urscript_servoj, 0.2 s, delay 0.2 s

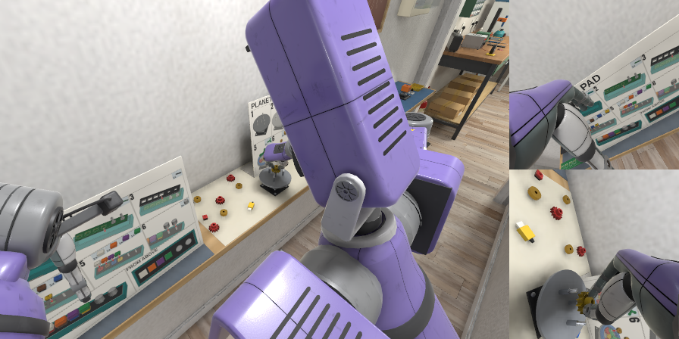R joints 108 86 -90 136 39 -65 29, 457 -334 983, 23 -47 -86, 91 41 2, 5, tips 15 32 124, 16 57 125, 7 45 62, -10 43 55. L joints 37 101 23 129 95 -81 43, 391 308 1173, 0 0 -100, -100 0 0, 96, tips 15 12 123, 21 -106 124, 4 -106 125, -13 -107 122. Torso joints 428. Base. Camera 33 302 1544, 50 -62 -61, -76 -65 3
servoj([1.8864, 1.4923, -1.5674, 2.3719, 0.6733, -1.1316, 0.4975]) # right
rq_move(243) # right
set_thumb([0.015, 0.032, 0.124]) # right
set_index([0.016, 0.057, 0.125]) # right
set_middle([0.007, 0.045, 0.062]) # right
set_ring([-0.010, 0.043, 0.055]) # right
servoj([0.6448, 1.7638, 0.3973, 2.2515, 1.6628, -1.4097, 0.7541]) # left
rq_move(0) # left
set_thumb([0.015, 0.012, 0.123]) # left
set_index([0.021, -0.106, 0.124]) # left
set_middle([0.004, -0.106, 0.125]) # left
set_ring([-0.013, -0.107, 0.122]) # left
set_torso([0.428])
set_base([0.000, 0.000, 0.0000])

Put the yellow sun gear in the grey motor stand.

servoj([1.8437, 1.4850, -1.5899, 2.3610, 0.6080, -1.1019, 0.5338]) # right
rq_move(255) # right
set_thumb([0.017, 0.043, 0.121]) # right
set_index([0.018, 0.047, 0.121]) # right
